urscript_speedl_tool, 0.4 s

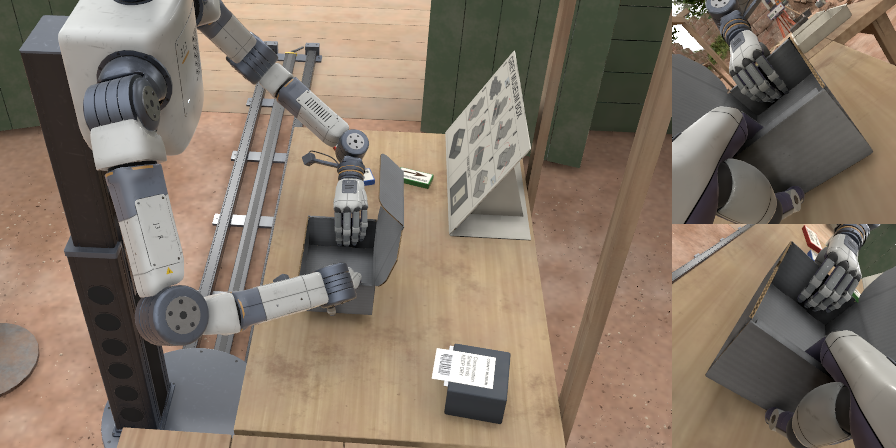R -3 1283 1203, 1 100 9, 11 -9 99, 6, tips 15 36 124, 21 56 125, 4 58 125, -13 58 122, -27 64 109. L 18 1302 1430, -2 90 -45, 4 45 89, 10, tips 16 -32 124, 21 -56 125, 5 -59 125, -13 -57 122, -28 -71 109. Base. Camera 2134, 0 66 75, 100 0 0

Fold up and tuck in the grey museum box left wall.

speedl(in_tool([-0.048, 0.003, -0.001, 0.01, 0.01, -0.03]), a=5) # right
rq_move(255) # right
set_thumb([0.000, 0.000, 0.000]) # right
set_index([0.000, 0.000, 0.000]) # right
set_middle([0.000, 0.000, 0.000]) # right
set_ring([0.000, 0.000, 0.000]) # right
set_little([0.000, 0.000, 0.000]) # right
speedl(in_tool([-0.041, 0.000, 0.000, 0.00, 0.00, -0.01]), a=5) # left
rq_move(255) # left
set_thumb([0.000, 0.000, 0.000]) # left
set_index([0.000, 0.000, 0.000]) # left
set_middle([0.000, 0.000, 0.000]) # left
set_ring([0.000, 0.000, 0.000]) # left
set_little([0.000, 0.000, 0.000]) # left
set_base([0.000, 0.000, 0.000])
